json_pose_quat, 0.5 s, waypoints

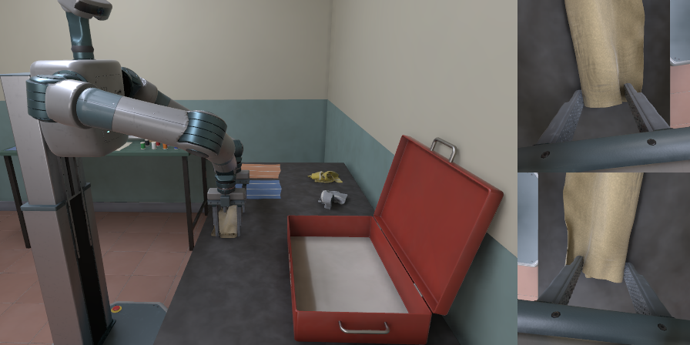R 500 -13 14, 0 3 -100, 100 0 0, 68. L 501 191 14, 0 -4 -100, -100 0 0, 68. Base. Camera 665 -1166 625, -4 95 -31, 100 4 -1
{"right": {"position": [0.500, -0.013, 0.014], "rotation": [0.011, -0.707, -0.707, -0.013], "gripper": 0.068}, "left": {"position": [0.501, 0.191, 0.014], "rotation": [0.012, 0.706, -0.708, 0.013], "gripper": 0.068}, "base": [0.000, 0.000, 0.000]}

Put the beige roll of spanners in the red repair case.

{"right": {"position": [0.499, -0.012, 0.014], "gripper": 0.058}, "left": {"position": [0.501, 0.191, 0.013], "gripper": 0.058}}
